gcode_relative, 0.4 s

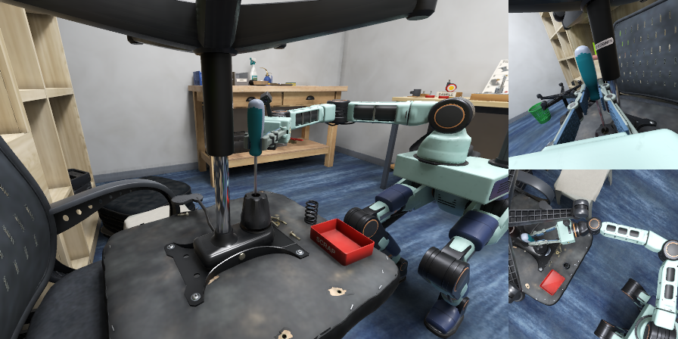R 705 -40 776, 69 73 0, 73 -69 1, 21. Base. Camera 942 390 886, -45 -83 -33, -88 47 0

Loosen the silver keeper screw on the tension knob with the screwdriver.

G91 G1 X-1.3 Y3.1 Z1.8 A0.2 B-0.1 C-26.8 S0.0
